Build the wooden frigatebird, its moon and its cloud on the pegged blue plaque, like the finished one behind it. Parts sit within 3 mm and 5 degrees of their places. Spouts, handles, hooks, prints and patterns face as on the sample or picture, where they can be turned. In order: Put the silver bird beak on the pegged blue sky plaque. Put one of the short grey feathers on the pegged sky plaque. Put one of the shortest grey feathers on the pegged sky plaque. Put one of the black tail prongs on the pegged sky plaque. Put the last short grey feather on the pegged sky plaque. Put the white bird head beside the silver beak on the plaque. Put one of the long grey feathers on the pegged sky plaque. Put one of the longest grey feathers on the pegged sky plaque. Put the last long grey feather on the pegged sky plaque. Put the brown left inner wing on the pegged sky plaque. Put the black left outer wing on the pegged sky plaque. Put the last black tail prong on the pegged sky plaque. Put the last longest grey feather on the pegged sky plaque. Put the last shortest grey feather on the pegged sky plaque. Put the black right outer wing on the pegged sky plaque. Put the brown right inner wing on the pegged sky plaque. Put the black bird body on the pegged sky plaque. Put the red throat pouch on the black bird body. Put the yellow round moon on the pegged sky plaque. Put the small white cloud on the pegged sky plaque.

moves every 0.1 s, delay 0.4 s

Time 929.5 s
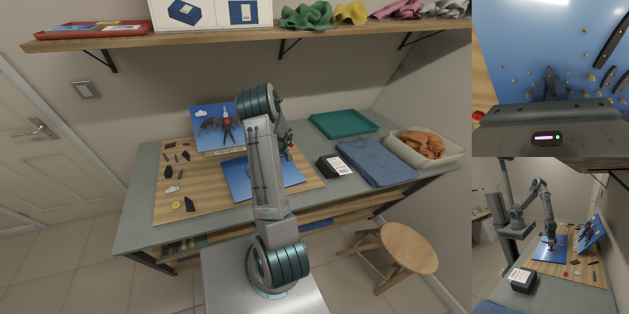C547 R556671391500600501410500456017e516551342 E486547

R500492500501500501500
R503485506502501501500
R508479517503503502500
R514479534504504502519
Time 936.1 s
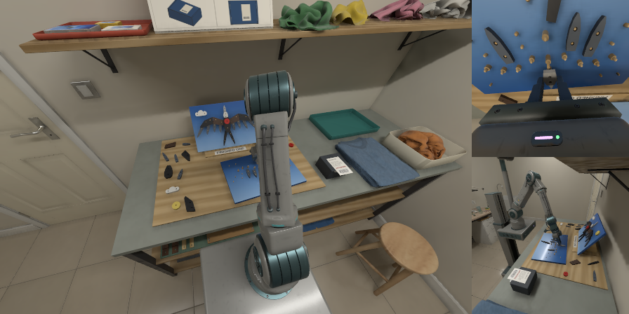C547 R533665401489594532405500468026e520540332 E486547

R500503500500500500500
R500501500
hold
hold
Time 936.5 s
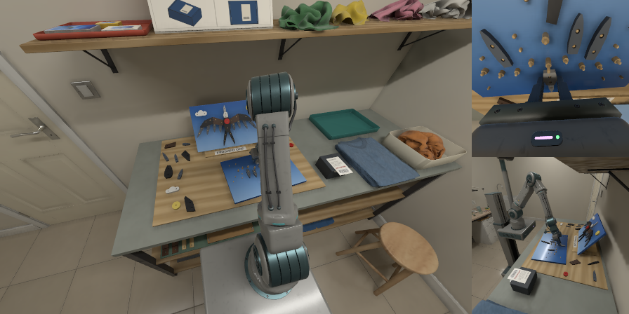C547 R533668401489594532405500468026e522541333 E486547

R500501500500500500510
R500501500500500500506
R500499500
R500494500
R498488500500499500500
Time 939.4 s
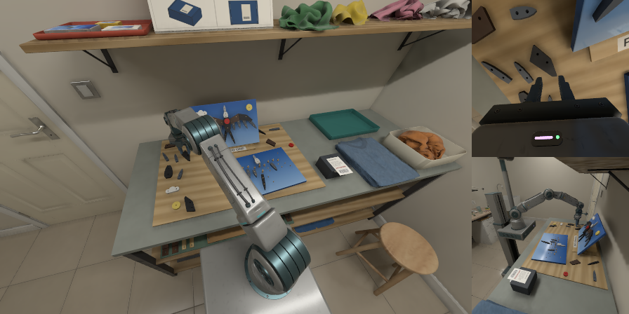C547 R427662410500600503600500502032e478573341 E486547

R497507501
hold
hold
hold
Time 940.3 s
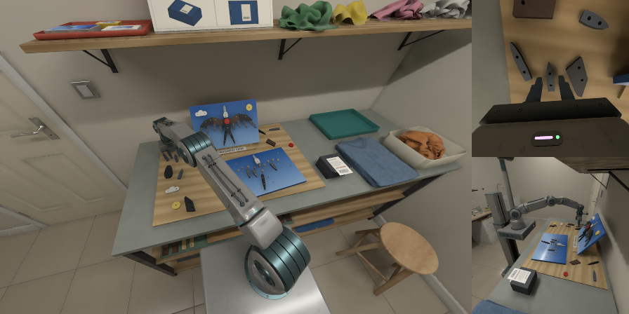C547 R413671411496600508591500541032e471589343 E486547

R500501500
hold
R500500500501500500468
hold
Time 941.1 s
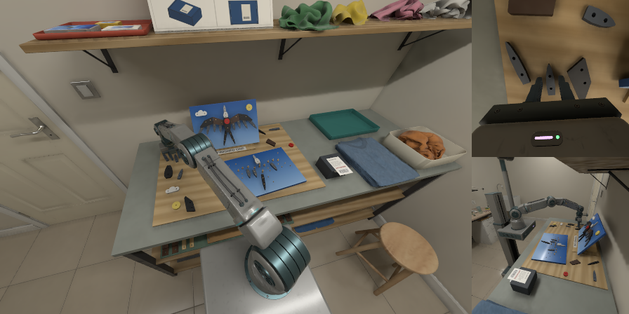C547 R413674411497600508591500541020e470591343 E486547

R500495500
R503490500500501500500
R513480499500507500500
R527475497500514500500
R545473495500524500500
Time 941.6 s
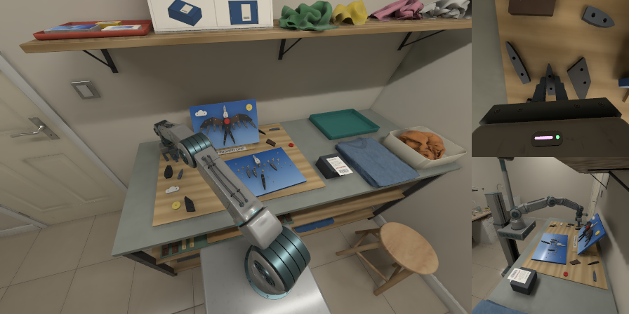C547 R413674411497600508591500541016e470590343 E486547

R559478493499532500500
R567483492499536500500
R568487492500537500500e520457483
R568491491500537499500
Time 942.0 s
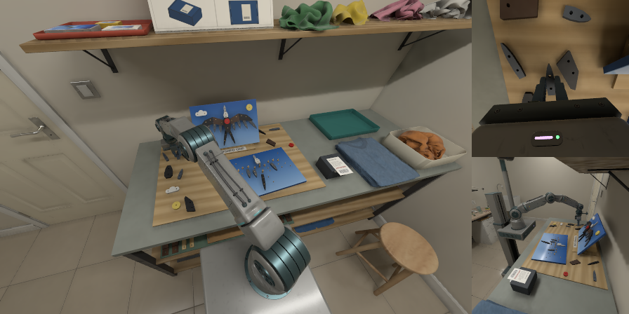C547 R419666410497600509596500529016e473582341 E486547

R568492491499537499500
R569494492499537499500
R569494492500538500500
R568496492500538500500
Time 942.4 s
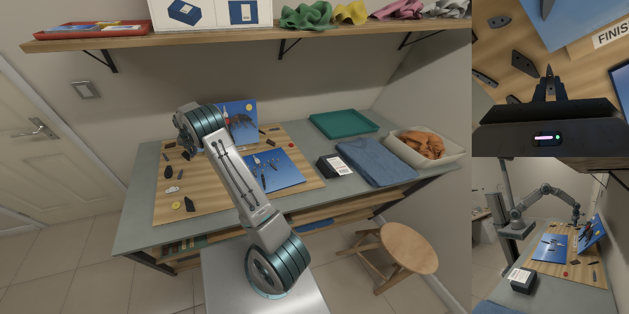C547 R445660407501600509598501480016e482561335 E486547

R568496492500537499500
R569498492499537499500
R568499492499537500500
R569499492500537500500
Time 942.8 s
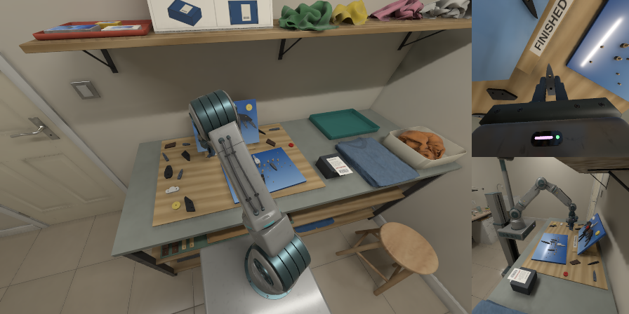C547 R473658404505600507575501434016e490550330 E486547

R569500492500537500500
R568501492500537499500
R568503492499538499500
R568505492499537500500
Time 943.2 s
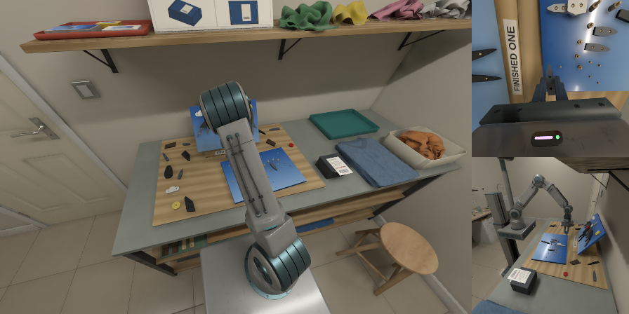C547 R500657401508600503532500405016e497545329 E486547

R569506492500537500500
R568508492500537499500
R566510492500536499500
R558514494500532500500
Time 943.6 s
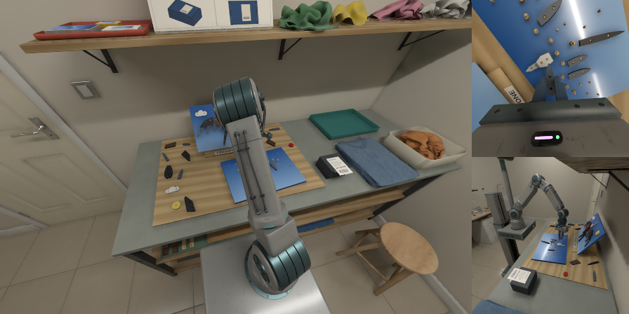C547 R528658397508600498480500402016e504544331 E486547

R549517495500526500500
R531516497500517500500
R515513498500509499500
R504507499
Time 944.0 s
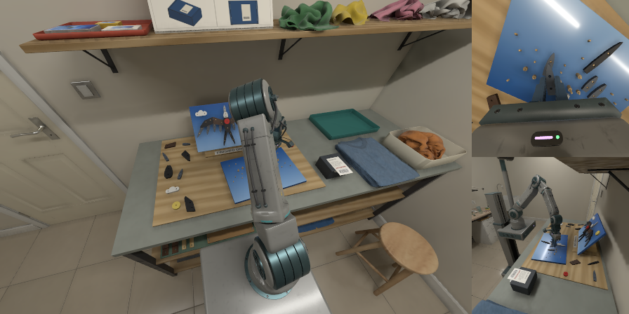C547 R555661394507600494435500424016e512547338 E486547

hold
hold
hold
hold
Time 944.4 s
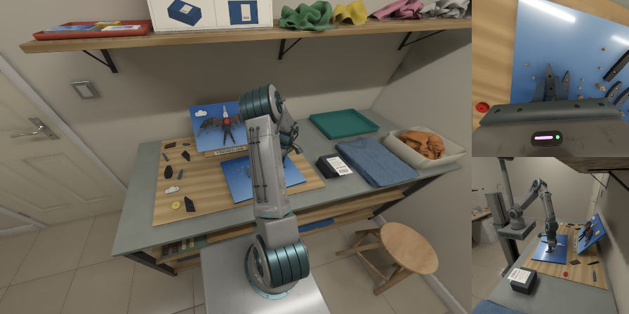C547 R566667392505600493420500439016e519553344 E486547

R500501500
R500503501
R500505501
R500507501
R500508500
R500509500
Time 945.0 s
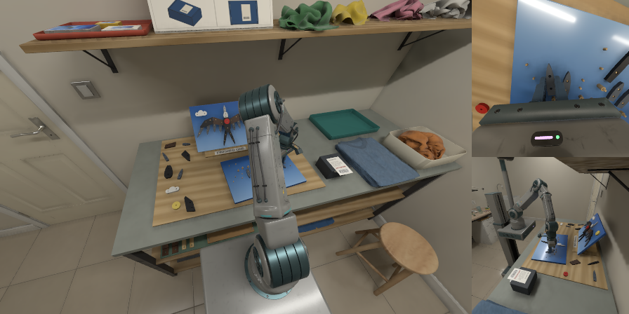C547 R566667393506600493421500439016e518553345 E486547

R500508500
R500506500
R500503500
R500502500
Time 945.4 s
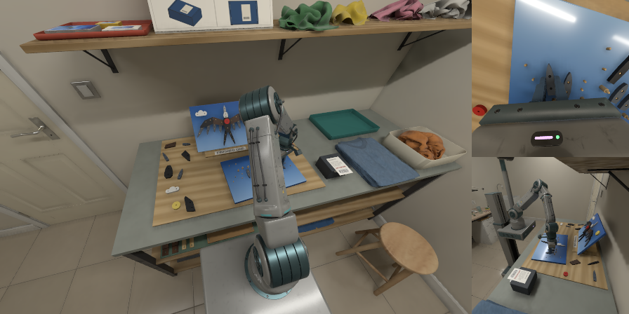C547 R566670393506600493421500439016e519554346 E486547

R500501500
hold
hold
R500501500500500500510
R500501500500500500506
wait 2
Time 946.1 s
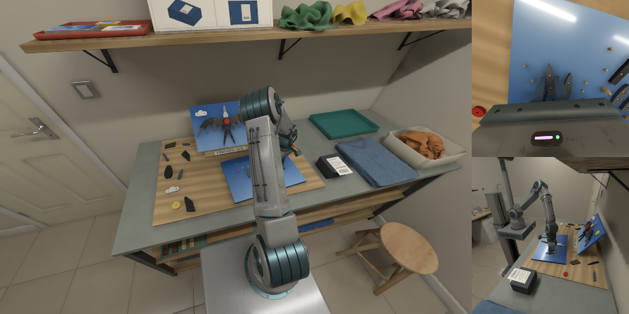C547 R566671393506600493421500439016e519555346 E486547

R500497500
R500492500
R494484501500499501500
R484476502501499501500
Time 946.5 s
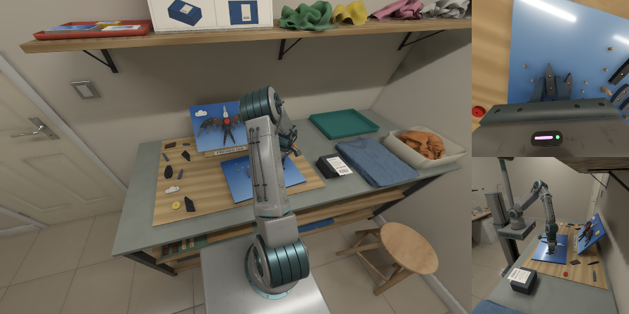C547 R566671393505600493421500439022e519555346 E486547

R468474504502498502519
R451477505503497502500
R440483507503495503500
R436487507503495503500
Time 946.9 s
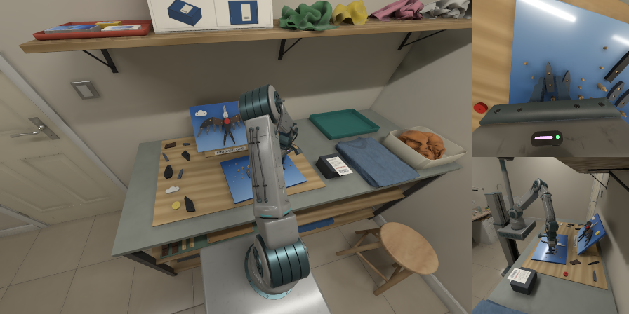C547 R564667393505600493421500439022e518553345 E486547

R436491507503495503500
R435493508503495503500
R434496508503495504500
R435497508504496504500
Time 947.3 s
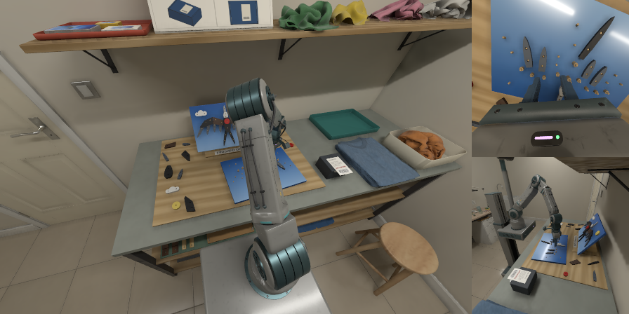C547 R545658395502600498424500435041e511546337 E486547

R435498507504496504500
R435498508504495503500
R435499508503495503500
R435500508503495504500
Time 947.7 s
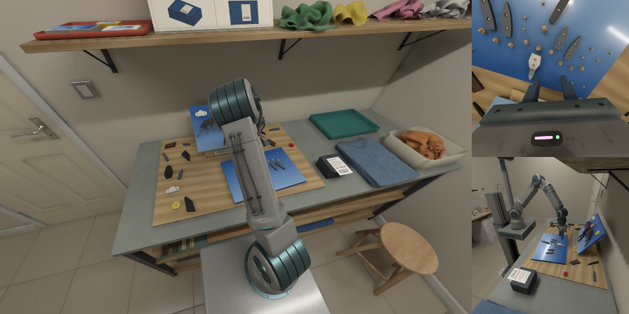C547 R519656398498600502429500430041e502544330 E486547

R435501508503495504500
R435502508503495504500
R435503508503496504500
R435504507503496504500
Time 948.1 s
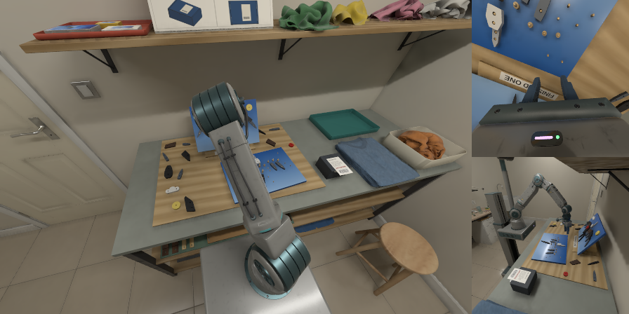C547 R493655402493600507433500426041e493545326 E486547

R435504507503495504500
R435504508503495504500
R435505508503495505500
R436506508503496505500
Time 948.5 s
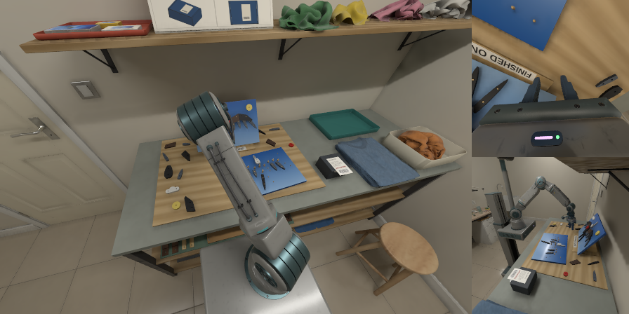C547 R467656405487599510438500422041e485549326 E486547

R436507508503495504500
R435508508503495504500
R436510508503495504500
R436512508503496505500
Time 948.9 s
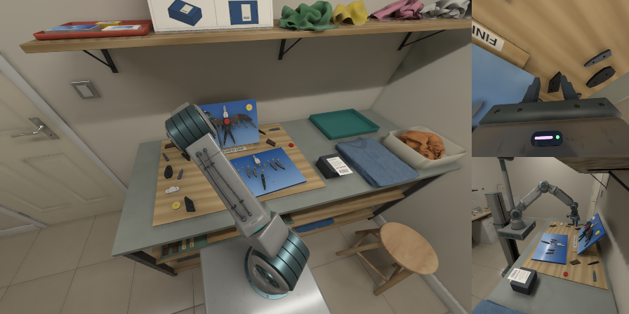C547 R441658408481597512444500417041e476557326 E486547

R441514507503496505500
R449516506502497504500
R464515505502497503500
R480514504
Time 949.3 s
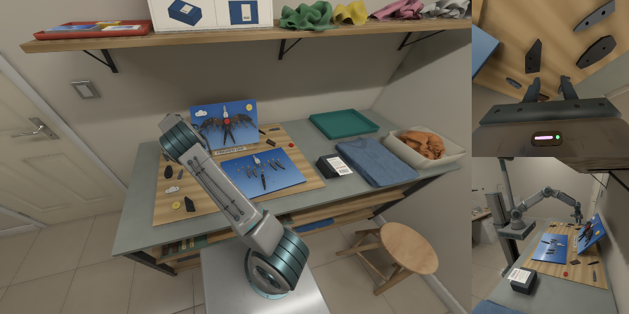C547 R415661411475596515449500414041e467570329 E486547

R492509503
hold
hold
hold
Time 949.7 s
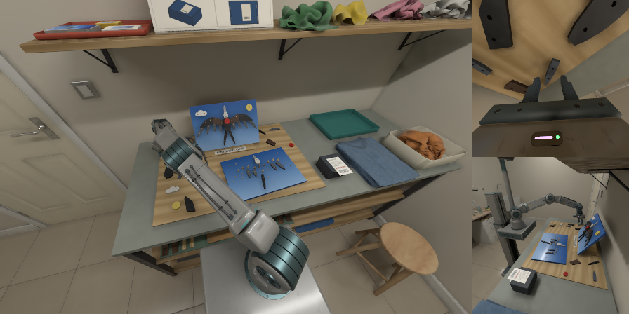C547 R396667413470594516453500412041e462588333 E486547

hold
hold
R500504500
R500509501500501500500
R500512501
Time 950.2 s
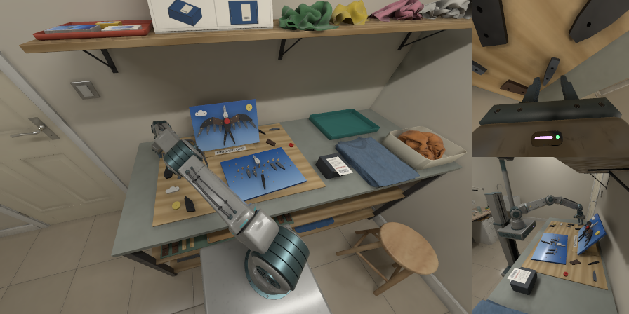C547 R395669414470594516453500412041e461591334 E486547

R500510501
R500506500
R500504500
hold
R500501500
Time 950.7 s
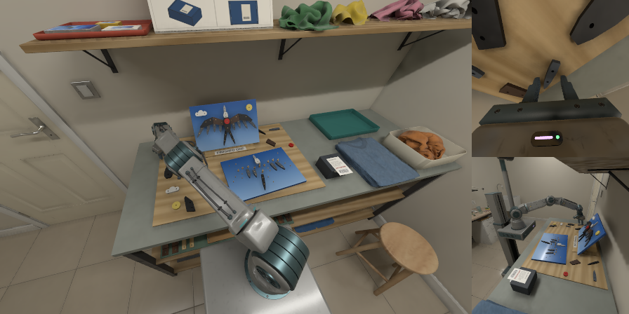C547 R395672414470594516452500412041e461593335 E486547

hold
R500500500500500500477
hold
hold
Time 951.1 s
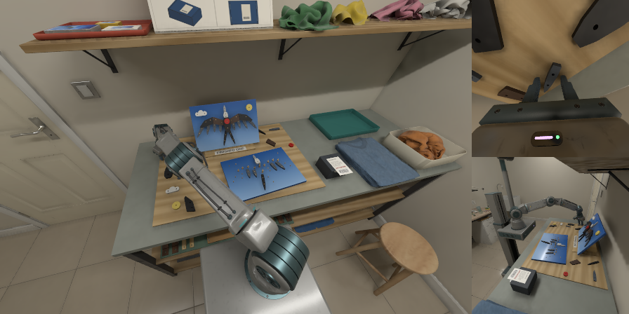C547 R395674414470594516452500412041e461594335 E486547

hold
R500500499500500500482
hold
hold
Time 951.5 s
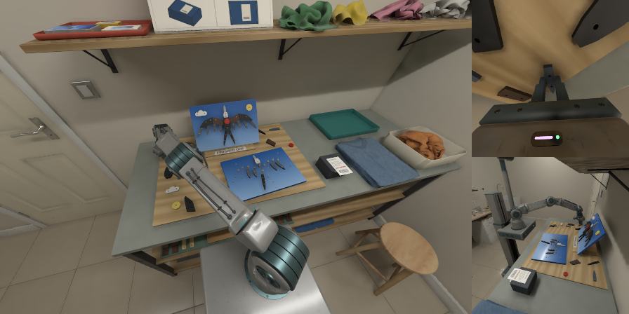C547 R395674414470594516452500412018e461595335 E486547

hold
hold
hold
R501495500
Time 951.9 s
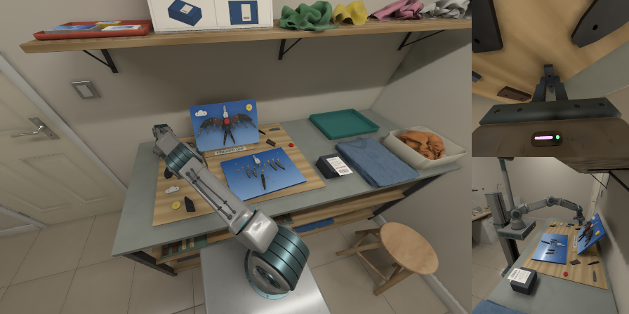C547 R395674414470594516452500412016e461594335 E486547

R502489500500499500500
R512479496500494500500
R525474490500488500500
R542473483500481501500
R554478476500474500500
R562484473499471500500e537446498
R564488472499469500500
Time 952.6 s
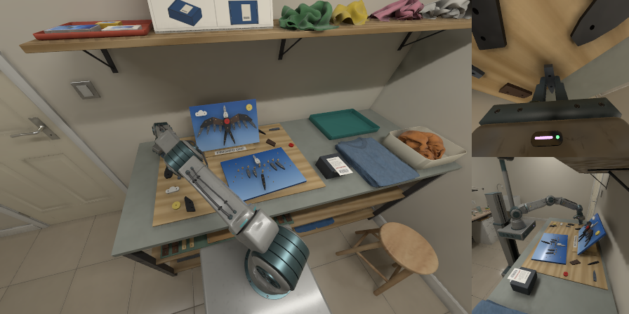C547 R396670413470594516455500411016e462590334 E486547

R564492472499469500500
R564494473500469500500
R565496473499469500500
R565497473499469500500
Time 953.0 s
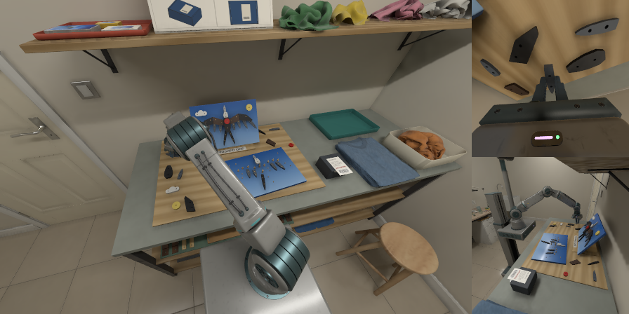C547 R416661405466594506485501401016e473567332 E486547

R566499473499469499500
R566500473500469499500
R565502473500469500500
R566503474500469500500
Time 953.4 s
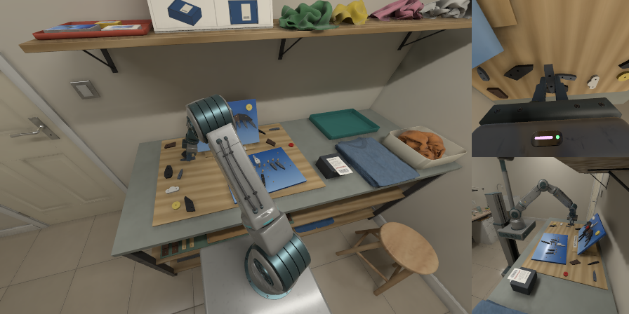C547 R441658394466594492527501404016e489553333 E486547

R566505474499469499500
R564507474499469499500
R558511477500472499500
R549513481500477500500
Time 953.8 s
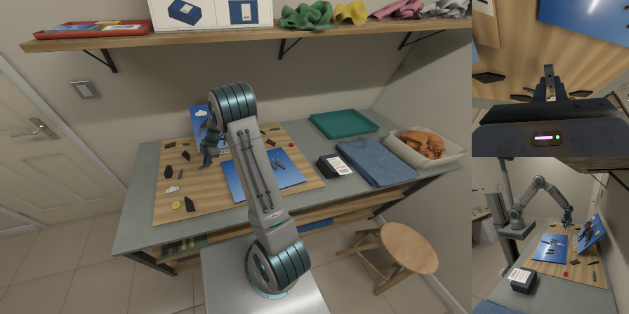C547 R467658383473594479564501424016e502545332 E486547

R533513487500485500500
R517511493499492499500
R506507498500497499500
hold
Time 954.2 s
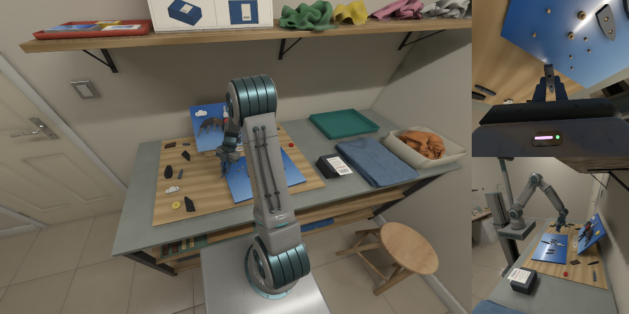C547 R491661372484594470590501456016e512541331 E486547

R501501500
hold
hold
hold
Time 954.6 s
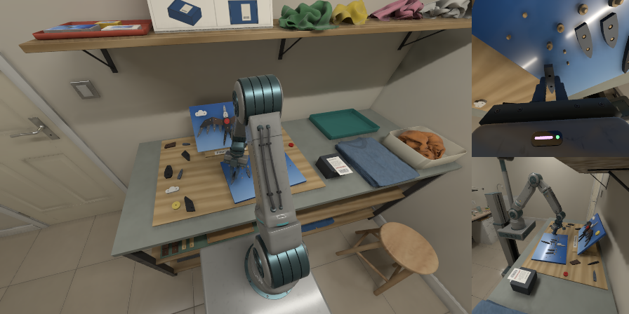C547 R500665369490594467595500470016e514542332 E486547

R501501502500501500500
R501504503
R501505502500501500500
R500505501
R500505500
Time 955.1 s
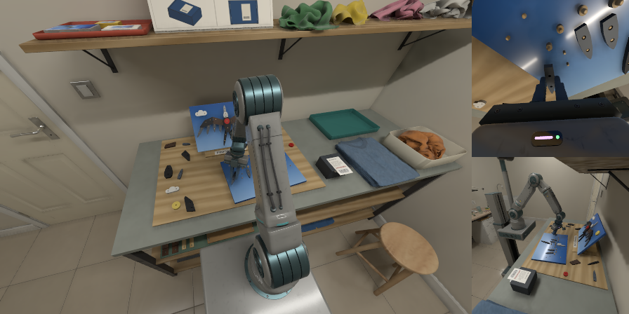C547 R501666369489594468595500470016e514542333 E486547

R500507500
R501508500
R500509500
R500508500
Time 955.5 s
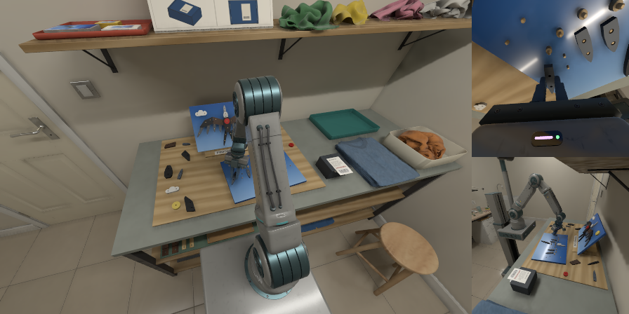C547 R501667369489594468595500469016e514543334 E486547

hold
R500504500
R500502500
hold
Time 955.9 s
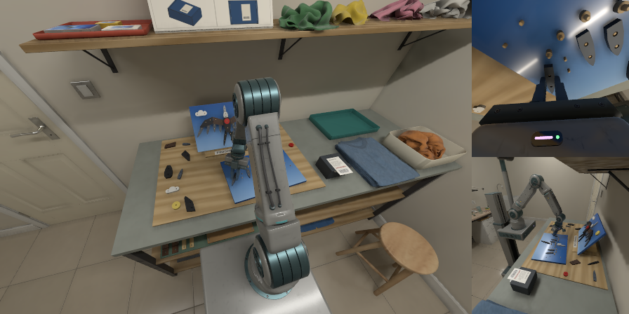C547 R501670370489594468595500469016e514545336 E486547

hold
R500502500500501500510
R500502500500501500506
hold
hold
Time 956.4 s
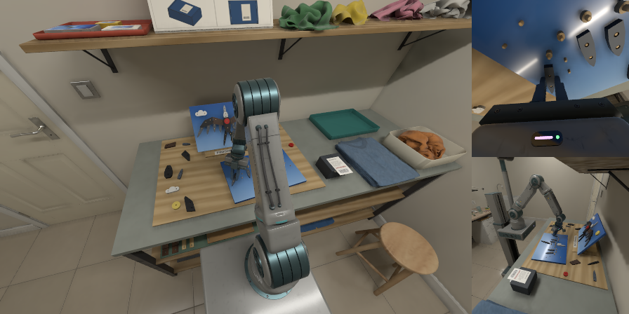C547 R501670370489594468595500469016e514545336 E486547

hold
hold
hold
hold
R501499500
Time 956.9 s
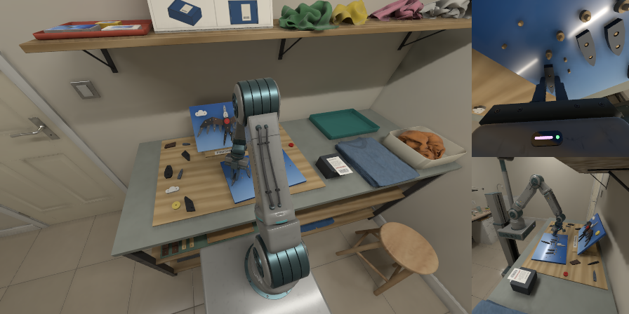C547 R501670370489594468595500468016e514545336 E486547

R501493500500499500500
R496487500501494499500
R488483501502484499500
R479484503503472499510
R471487504503462500500
R467491505504456501500
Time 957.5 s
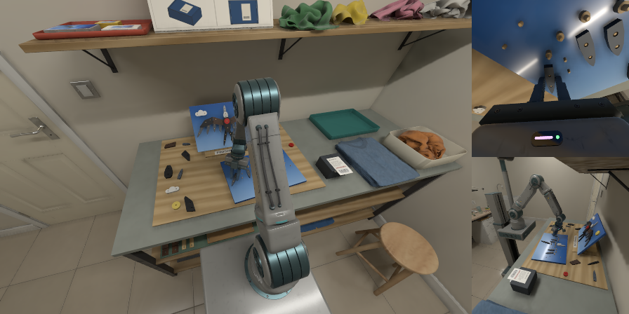C547 R501669369489594468595500468022e514544335 E486547

R465493505505453501500
R465495505505453502500
R465496505504453503500
R465498506503453503500
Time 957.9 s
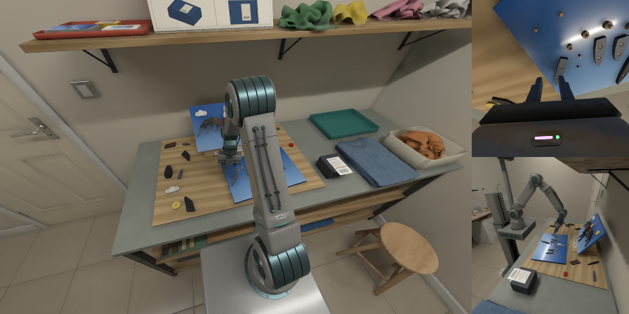C547 R494663371501595470600500502032e509542331 E486547

R465499506503453504500
R464500505503454504500
R464500505502454505500
R464501505501453505500
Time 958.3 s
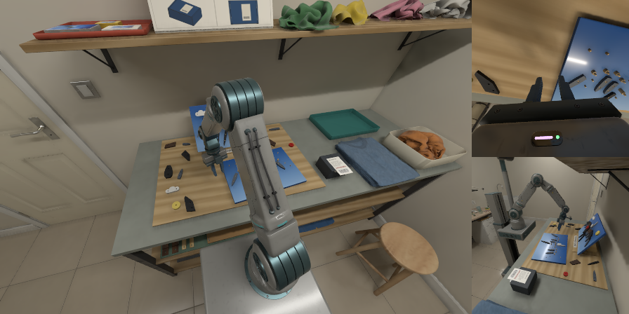C547 R480661373515597481579500562032e502543329 E486547

R464501506500453505500
R465502505499453505500
R465503505499453505500
R465505505498453505500
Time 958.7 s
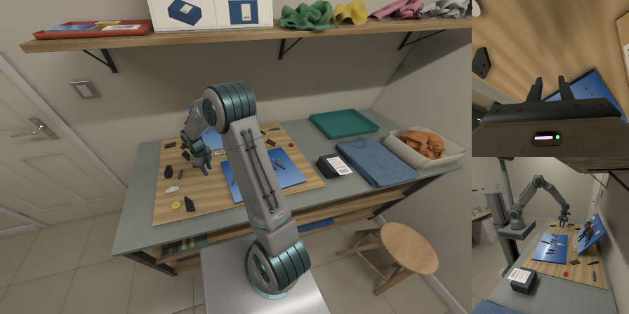C547 R465661375517598496525500597032e498544328 E486547

R464505505497453505500
R464507505496453504500
R464509505496453503500
R466512505496456503500
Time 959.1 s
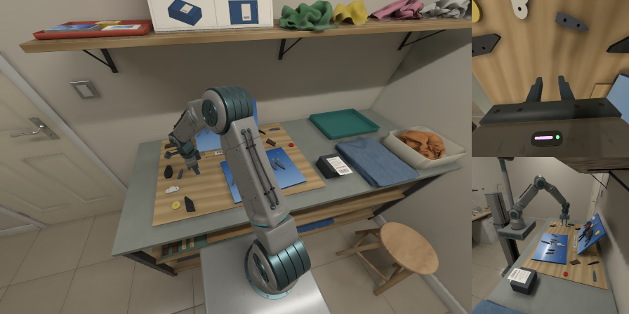C547 R453661377512599504468500595032e497547332 E486547

R470514504496461502500
R478515503497471501500
R487514502498482501500
R494510501499492501500
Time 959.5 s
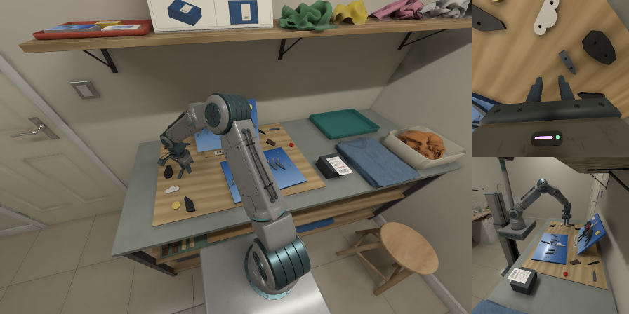C547 R438663379503600504417500556032e497555339 E486547

hold
hold
R500500499501500500500
hold
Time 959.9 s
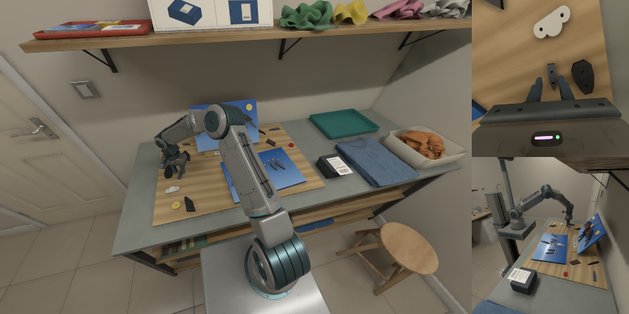C547 R427670380500600500400500509032e494565346 E486547

hold
hold
R500506501
R500511501
